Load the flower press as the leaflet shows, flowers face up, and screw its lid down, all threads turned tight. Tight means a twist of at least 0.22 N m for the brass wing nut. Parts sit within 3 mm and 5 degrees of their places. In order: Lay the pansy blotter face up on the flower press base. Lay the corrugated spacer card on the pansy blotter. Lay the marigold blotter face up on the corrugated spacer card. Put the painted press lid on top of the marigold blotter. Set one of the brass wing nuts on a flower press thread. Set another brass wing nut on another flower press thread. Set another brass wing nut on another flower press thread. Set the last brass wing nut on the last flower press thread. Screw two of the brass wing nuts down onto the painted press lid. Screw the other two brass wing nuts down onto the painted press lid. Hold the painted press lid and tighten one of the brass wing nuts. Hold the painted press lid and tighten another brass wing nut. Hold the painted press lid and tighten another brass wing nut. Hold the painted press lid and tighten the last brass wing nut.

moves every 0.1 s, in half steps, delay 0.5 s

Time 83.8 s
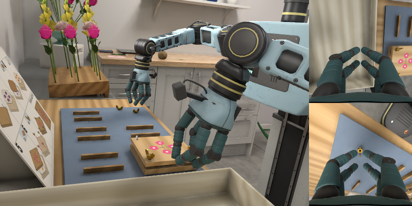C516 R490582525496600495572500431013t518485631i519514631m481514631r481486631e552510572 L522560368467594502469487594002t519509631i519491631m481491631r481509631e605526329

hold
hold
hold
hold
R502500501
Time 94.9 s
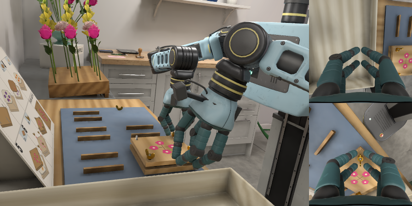C516 R524578448500600500592500460012t519486631i519514631m481515631r481485631e511536522 L522560367467594502469487594002t519509631i519491631m481491631r481509631e605526329

R460492581509456508500
R458498585509454508500
R458500585510452506500
R458500585510452506500
R459500586511452509500
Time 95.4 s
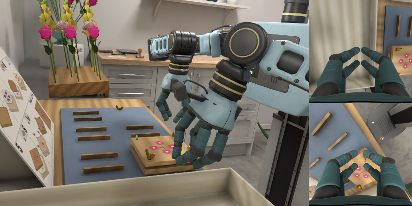C516 R520568456498600502597503475012t519486631i519514631m481515631r481485631e510524529 L522560367467594502469487594002t519509631i519491631m481491631r481509631e605526329

R459500586511452509500
R459502586511452509500
R458502585509452508500
R457500586510454506500
R458500585509454508500
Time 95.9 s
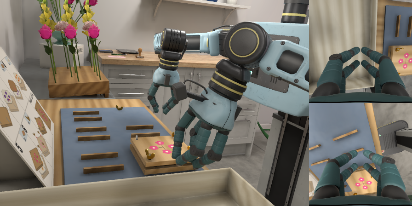C516 R511568473491599506599508508012t519486631i519514631m481515631r481485631e517521545 L522560368467594502469487594002t519509631i519491631m481491631r481509631e605526329

R459500586511452509500
R458500585511452509500
R457500586511452509500
R457502586511452509500
R458506587512452508500
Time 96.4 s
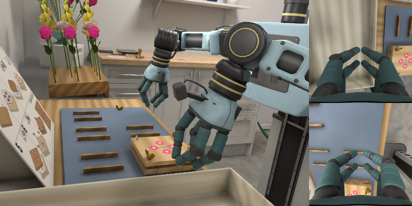C516 R502568490484598508591512540012t519486631i519514631m481515631r481485631e530517559 L522560368467594502469487594002t519509631i519491631m481491631r481509631e605526329

R457512589512452508500
R453526596512454508500
R450540601513456509500
R454544594515462507500
R463540581513468506500
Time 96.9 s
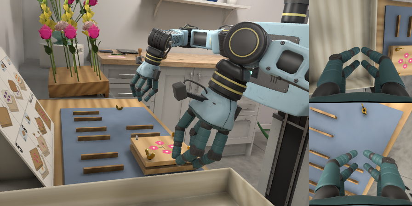C516 R493569507476597508572513568012t519486631i519514631m481515631r481485631e544513569 L522560368467594502469487594002t519509631i519491631m481491631r481509631e604526329

R475528553
R488514526505488503500
hold
R501500503
hold
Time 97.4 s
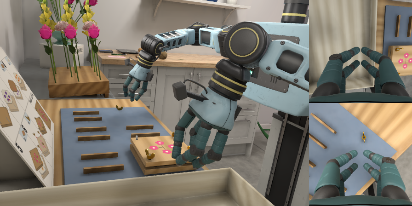C516 R484575524470595508551509586012t519486631i519514631m481515631r481485631e553510573 L522560368467594502469487594002t519509631i519491631m481491631r481509631e604526329

hold
hold
hold
hold
R502498497
hold
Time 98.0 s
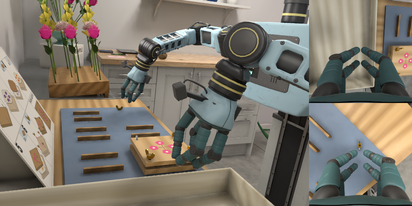C516 R481578529468594509544507589012t519486631i519514631m481515631r481485631e555509573 L522560368467594502469487594002t519509631i519491631m481491631r481509631e604526329

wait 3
R492506505497500491500
R480512509494500480500
R465520511493498467500
R456524512491496459500
R456526512489496457500
R463528510489496462500
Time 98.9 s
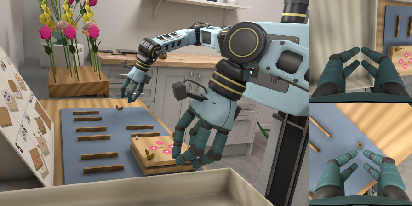C516 R481578528469595508545507589012t519486631i519514631m481515631r481485631e555509573 L522560368467594502469487594002t519509631i519491631m481491631r481509631e604526329

R475534505493498474500
R486540503
R496532502
hold
hold
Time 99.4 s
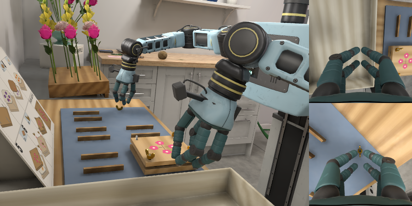C516 R474583531492600502544502590012t519486631i519514631m481515631r481485631e545514569 L522560368467594502469487594002t519509631i519491631m481491631r481509631e604526329

hold
hold
hold
hold
hold
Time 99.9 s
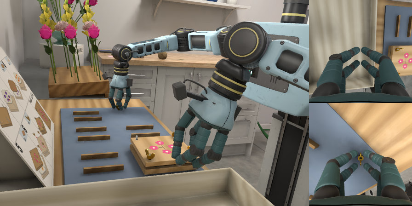C516 R472589531500600500544500590012t519486631i519514631m481515631r481485631e538517566 L522560368467594502469487594002t519509631i519491631m481491631r481509631e605526329

R500498500t500504500i500495500m500495500r500505500
hold
Rt500504500i500495500m500495500r500506500
Rt500504500i500495500m500495500r500506500
Rt500504500i500495500m500495500r500506500
Rt500504500i500495500m500495500
Rt500501499i500496498m500496498r500504498
Rt500505497i500491495m500491495r500509495
Rt500508495i500486492m500486492r500514492
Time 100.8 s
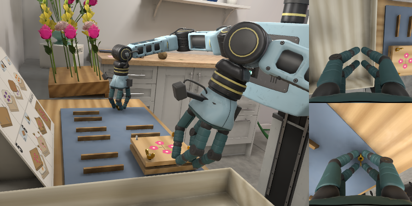C516 R472589531500600500544500590003t519490631i519509631m481510631r481491631e538517566 L522560368467594502469487594002t519509631i519491631m481491631r481509631e604526329

Rt500509496m500485493r500515492
R503494499m500486493
R503470499r500514493
R504440498
R506408487t500505498i500492496m500490495r500510495
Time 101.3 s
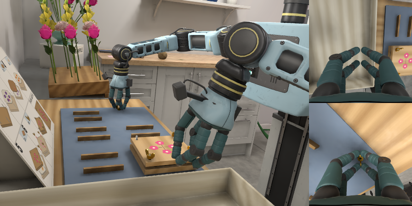C516 R472589531500600500544500590000t519492630i519506631m481508631r481494631e538517566 L522560368467594502469487594002t519509631i519491631m481491631r481509631e604526329

R512392470i500491496
R526410434500498500500t500506497i500489495m500488494r500512494
R537442398t500507497i500488494m500486494r500513494
R544470372500496500500t500508497i500487494m500486493r500514493
R549488360e449508465
R551496357498496499500
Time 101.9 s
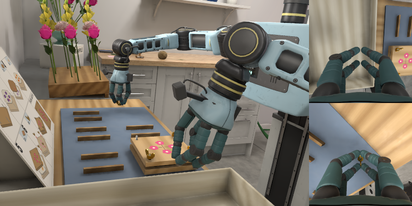C516 R472579530500600500544500590000t519493630i519506631m481508631r481494631e539515566 L522560368467594502469487594002t519509631i519491631m481491631r481509631e604526329

R552498355498496499500
R552500355499496497500
R552500355498496499500
R552500355498496499500
R552500355500496500500
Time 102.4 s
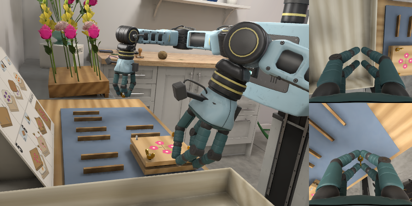C516 R479570509499600500542500591000t519493630i519506631m481508631r481494631e533516562 L522560368467594502469487594002t519509631i519491631m481491631r481509631e604526329

R552500355500496500500
R552500355498496499500t500506497i500489495m500488495r500512494e439512387
R551502357497496501500t500507497i500488494m500487494r500513493
R549504360497496501500i500487494r500514493
R544510376497496501500m500486493
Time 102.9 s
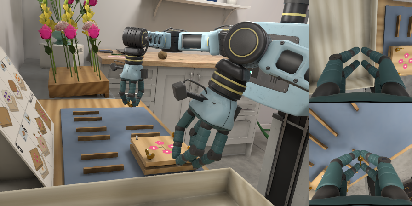C516 R488570482500600501540499592000t519493630i519506631m481508631r481494631e521519551 L522560368467594502469487594002t519509631i519491631m481491631r481509631e604526329

R539518394t499508496
R532526413
R527528432499498502500
R516520456
R510512478
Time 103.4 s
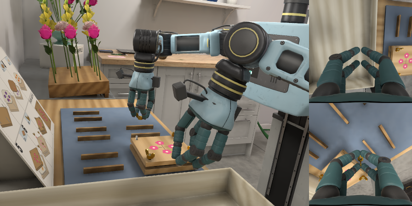C516 R499570451500600501537499593000t519493630i519506631m481508631r481494631e508523524 L522560367467594502469487594002t519509631i519491631m481491631r481509631e605526329

R504504493t500505498i500491496m500490496r500509496
R502500501498500499500
hold
R501500503t500505498
hold
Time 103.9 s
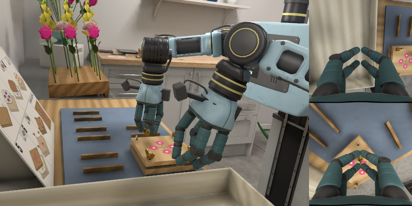C516 R504575435500600501536499593000t518493630i519506631m481508631r481494631e507525511 L522560367467594502469487594002t519509631i519491631m481491631r481509631e605526329

hold
hold
R500500504
hold
hold
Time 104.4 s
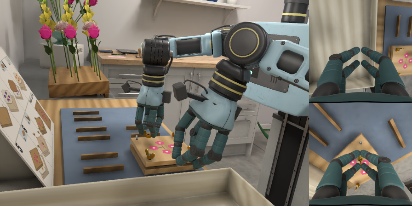C516 R504575435500600500536500593000t519493630i519506631m481508631r481494631e507525511 L522560367467594502469487594002t519509631i519491631m481491631r481509631e605526329

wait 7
R486498507
R470498514
R457498520
R457498520
R469498516
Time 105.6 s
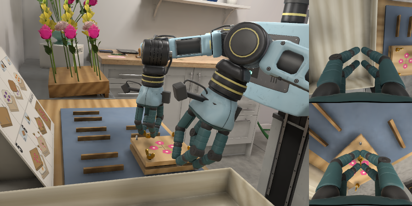C516 R504576435500600500536500593000t519492630i519506631m481508631r481494631e507526511 L522560367467594502469487594002t519509631i519491631m481491631r481509631e605526329

R482500510
R494502506
R499506502
R502508501
R502508501
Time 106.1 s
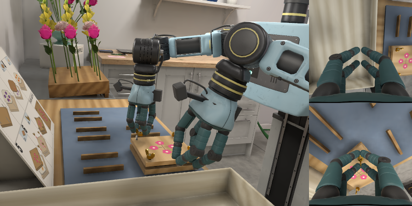C516 R497575438501600500536500593000t519492630i519506631m481508631r481494631e507525513 L522560367467594502469487594002t519509631i519491631m481491631r481509631e605526329

R502506501
hold
hold
hold
hold
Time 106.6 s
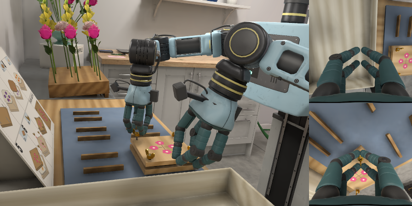C516 R496577438500600500536500593000t519492630i519506631m481508631r481494631e507525514 L522560367467594502469487594002t519509631i519491631m481491631r481509631e605526329

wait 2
R502502504
R501506503
R501508503
R502508501500508500500
R502504501500546500500
R503502502500590500500
R503500502500624500500t500506497i500490495m500488494r500511495
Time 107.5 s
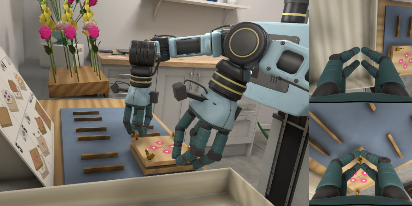C516 R496577438500600500536500593000t519492630i519506631m481508631r481494631e507526514 L522560367467594502469487594002t519509631i519491631m481491631r481509631e605526329

R503500502500642500500m500487493r500512494
R503500502500648500500t500508497i500489495m500486493r500513494
R503500502500650500500i500488494m500485493r500514493
R502500501500650500500
R502500501500644500500t500506497i500491496m500489495r500511495
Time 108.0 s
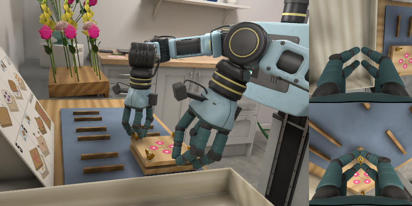C516 R496579438500600500561500579000t519492630i519506631m481508631r481494631e507527514 L522560367467594502469487594002t519509631i519491631m481491631r481509631e605526329

R502500501500606500500t500502499i500497499m500496499r500504499
Rt500499500i500501500m500501500r500499500
R502500501500526500500t500497500i500503500m500503500r500497500
Rt500495500i500505500m500505500r500495500
Rt500495500i500507500m500505500r500493500
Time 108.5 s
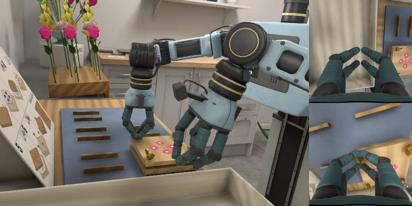C516 R496579438500600500600500490000t519492631i519506630m481508631r481494631e508530514 L522560367467594502469487594002t519509631i519491631m481491631r481509631e605526329

Rt500495500
Rt500499500
hold
Ri500501500
hold
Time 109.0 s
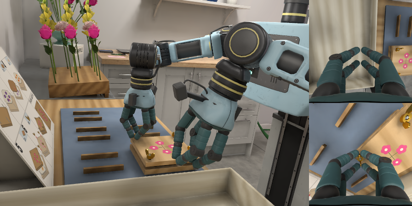C516 R496579438500600500590500456005t519488631i519509631m481512631r481490631e508531513 L522560367467594502469487594002t519509631i519491631m481491631r481509631e605526329

hold
R501484503 L511504531500498496500
R501472503t500504501i500496501m500495500r500505500 L521512563499498490500
R495472508i500496501 L532520599499496483500
R487482513500494500500t499500500i500499500m500498500r500502500 L538524622500496478500
R487492513501464498500t500506498i500491497m500491497r500509497 L541526633501496477500
R492496509500430500500t500502500i500499500m500499500r500501500 L545528638501496477500e396524547
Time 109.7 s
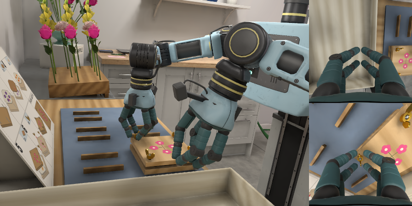C516 R496578438500600500590500455012t519486631i519514631m481515631r481485631e508531514 L523560368467595502469487594002t519509631i519491631m481491631r481509631e604527329

R498498506500404500500 L545528641499496476500e390498548
R501498503500390500500i500502501 L546528639499496476500e390480553
R502498501500386500500 L546528636499496476500e390466560
R502500501500384500500 L544530628501496477500e402480568
R502500501500384500500 L537536605500496481500
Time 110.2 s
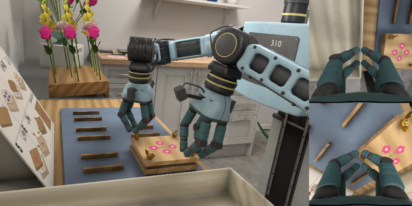C516 R494575440500600500595500470000t519491630i519508630m481507630r481492630e508529514 L530565391481598501465492593002t519509631i519491631m481491631r481509631e588533335

R502498501500388500500 L529538578501496487500
R503498499500418500500 L519528545
R503498499
L506506509501500498500
hold
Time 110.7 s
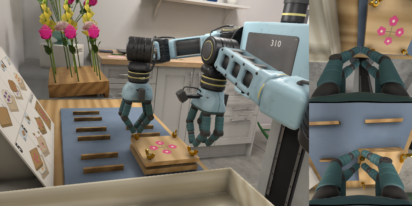C516 R494575440500600500589499545002t519490631i519509631m481509631r481490631e507527515 L539571417496600500461499592002t519509631i519491631m481491631r481509631e567530347

L502500501
hold
hold
hold
hold
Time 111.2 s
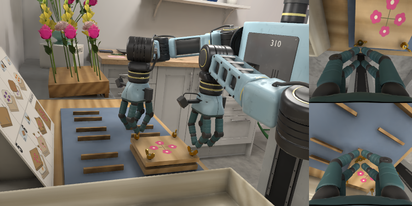C516 R494575440500600501568499574002t519490631i519509631m481510631r481490631e507526515 L541575423500600500460500592002t519509631i519491631m481491631r481509631e564532351

R503498499
L501500498
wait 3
R510500492 L482498491
R518500487 L463498483
R518500487 L460498481
R510502492 L469502485
R504516498 L484516492
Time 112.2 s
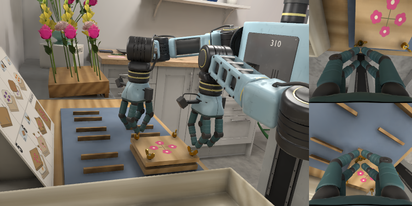C516 R494575440500600501568499574002t519490631i519509631m481510631r481490631e507526515 L541575423500600500460500592002t519509631i519491631m481491631r481509631e564532351

R503530499500506500500 L495528497500506500500
R502528501500536500500 L500528500500538500500
R502516501500570500500 L502516501500574500500
R502506501499596502500 L502508501502600501500
R503502502499608502500 L503502499502614501500
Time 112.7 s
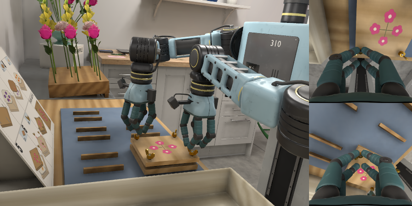C516 R496575438500600501568499574002t519490631i519509631m481510631r481490631e507526513 L534576420500600500460500592002t519509631i519491631m481491631r481509631e565531350

R504500500500612500500 L503500499502618501500
R503500499500614500500 L501500498500620500500
R503500499500616500500i500502501 L500498500500620500500
R503500499500616500500i500503501 L500498500499620502500m500499501
R502498501500616500500 L502500501500620500500m500498501
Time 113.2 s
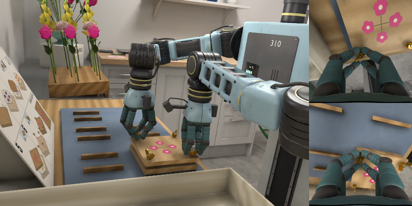C516 R496579438500600500593500537001t519490631i519508631m481510631r481490631e508529513 L534579420500600501506499600002t519509631i519491631m481491631r481509631e565531350

R502496501500614500500 L503496499500618500500
R503482499500598500500 L503482499500600500500t500501499
R503470499500568500500i500503501 L503470499500570500500
R502470501500500500500i500502500 L502470501500502500500m500498501
R502480501500434500500 L502482501500434500500
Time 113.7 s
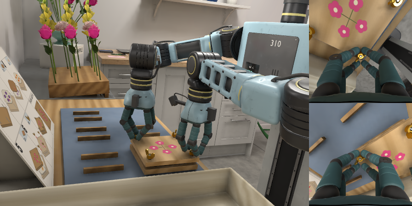C516 R496579438500600500591500460002t519491631i519509631m481510631r481490631e508532513 L534579420500600500578500563002t519509631i519491631m481492631r481509631e564527350

R502492501500384500500i500499500 L502492501500386500500t500500501m500500499
R500498500500362500500 L502498501500362500500
R500498500500352500500i500498500 L503498499500354500500
R502498501500350500500 L503498499500350500500m500501500
R502498501500350500500 L502498501500348500500
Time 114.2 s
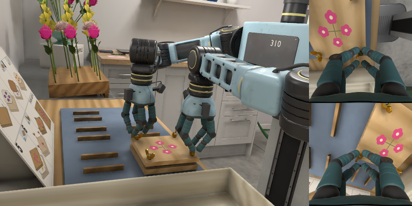C516 R496575438500600500576500435005t519491631i519511631m481510631r481490631e508531513 L534575420500600500593500537003t519510630i519491631m481490632r481509631e564525349

R502498501500350500500 L502500501500348500500
R503500499500350500500 L502500501499348502500
R502500501500348500500 L502500501499350502500
R502498501499348502500 L502500501500350500500
R502498501498348499500 L502500501500350500500
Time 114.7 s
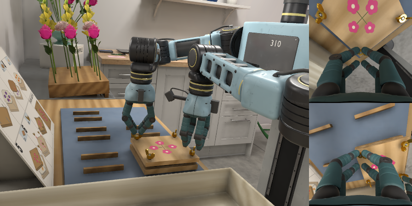C516 R496575438501600500598499518003t519490631i519510631m481510631r481490631e507529513 L534575419500600501531499595003t519510631i519491631m481491631r481509631e564527349

R502498501498348499500 L502498501500348500500
R502500501500350500500 L502498501500348500500e498494499
R502498501499350502500 L502500501500348500500
R503502499500354500500 L503502499500354500500
R503516499500378500500 L503516499500378500500
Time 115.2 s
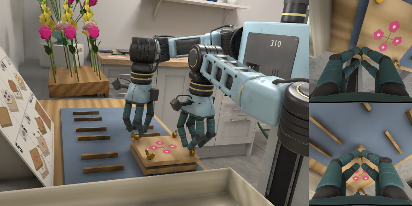C516 R496575438500600500524500597003t519490631i519509631m481510631r481490631e507525513 L534575420500600501426499567003t519510631i519491631m481491631r481509631e565531350

R503528499500418500500 L502530501500418500500
R502528501500492500500 L502528501500492500500
R502518501500564500500 L502518501500564500500
R502506501500616500500 L503506499500616500500
R502502501500640500500 L503502499500640500500m500499500
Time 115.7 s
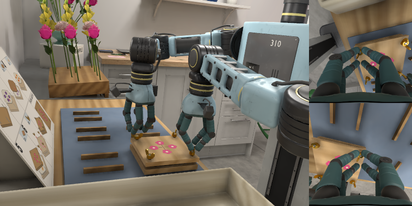C516 R496576438500600500431500572003t519490631i519509631m481510631r481490631e506524513 L534575420499600500404499473003t519510631i519491631m481491631r481509631e565532350

R502500501500648500500 L503502499500648500500
R502500501499650502500i500501500 L501500498500650500500m500498501
R502500501500650500500 L503500499500650500500
R503500499500650500500 L501500498500650500500t499500500
R503500499500652500500i500502500 L501500498499652502500
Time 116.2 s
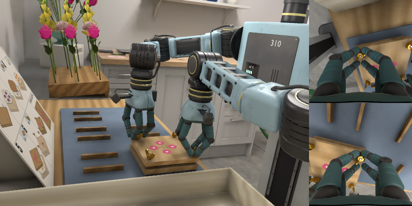C516 R496579438500600500460500592002t519491631i519509631m481510631r481491631e507526513 L534579420500600500400500508002t519509631i519491631m481492631r481509631e565532350

R503500499502652501500 L500500500500652500500m500497501
R503500499502652501500r500499500 L502498501502652501500t500499499
R503500499500652500500 L503500499500652500500
R503500499500652500500i500502501 L503500499502652501500m500497501
R503498499500650500500i500503501 L501500498500652500500
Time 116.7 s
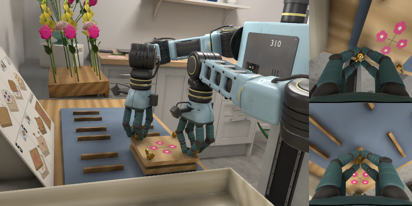C516 R496579438500600500559500581002t519491631i519509631m481510631r481490631e508529513 L534579420500600500456500590002t518509631i519491631m481492631r481509631e564528349

R503498499500650500500 L501500498500650500500
R503496499500646500500e502510497 L500496500500646500500
R503482499500622500500 L502482501500620500500t500500501
R503470499500582500500 L502470501500582500500
R502470501500508500500i500502501 L503470499500508500500t500501501
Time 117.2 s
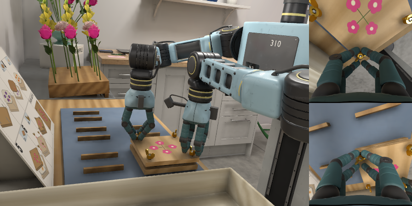C516 R496579438500600500599500490002t519491631i519509631m481510631r481490631e508532513 L534579420500600500556500583001t518509630i519491631m481491631r481509631e564524349

R502482501500436500500 L503482499500436500500
R502492501500386500500i500499500r500501500 L502492501500386500500m500501500
R502498501500362500500 L502496501500362500500
R502498501500352500500 L502498501500352500500e501504498
R502498501500350500500 L502498501500350500500m500501500
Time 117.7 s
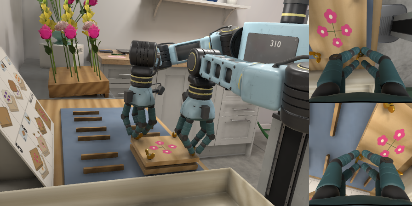C516 R496576438500600500569500428004t519491631i519511631m481510631r481490631e508533512 L534576420500600500596500527002t519509631i519491631m481489632r481509631e563521349

R502498501500348500500 L502500501500350500500
R502498501500350500500 L502500501500350500500
R502498501500350500500 L503500499500348500500
R502500501500350500500 L503500499499348502500
R502498501499348502500 L503500499499348502500
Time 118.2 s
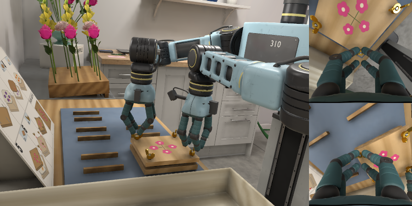C516 R496575438500600500600500508004t519491631i519511631m481510631r481490631e508529513 L534575420500600500540500591002t519509632i519491631m481490632r481509631e563522349

R502500501499348502500 L502498501500348500500
R502498501500348500500 L502498501500348500500
R502498501500348500500 L502500501500350500500
R502498501500348500500 L502500501500350500500
R502502501500354500500 L502502501500354500500
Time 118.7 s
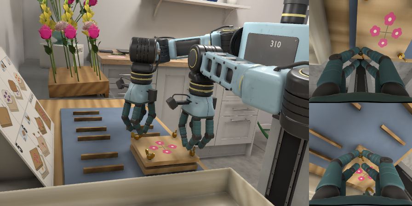C516 R496575438500600501553499585004t519491631i519511631m481510631r481491631e507527513 L534575419500600500450500587002t519509632i519491631m481490632r481509631e564524349

R502516501500380500500 L503516502500378500500
R503530499500418500500 L502530501500418500500
R503528499500494500500 L502528501500492500500
R503518499500556500500 L503518499500556500500
R502506501500568500500 L503506499500568500500
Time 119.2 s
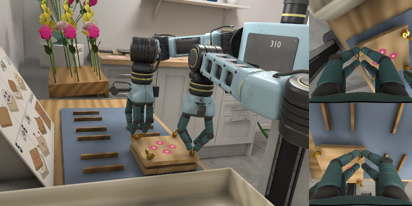C516 R496575438500600500444500583004t519491631i519511631m481510631r481491631e507524514 L534575420500600500400500490002t519509632i519491631m481490632r481509631e564528350

R502502501500548500500r500499500 L503502499500548500500
hold
Lt500500499
Lm500500499
hold
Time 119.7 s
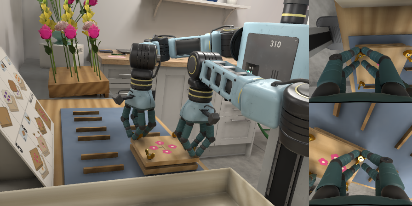C516 R496579438500600500437500578003t519491631i519510631m481510631r481491631e507526513 L534579420500600500402500481002t519509632i519491631m481491631r481509631e565530350

Lm500499500
hold
Rr500499501
hold
hold
R503500499500546500500 L502500501500548500500t500500501
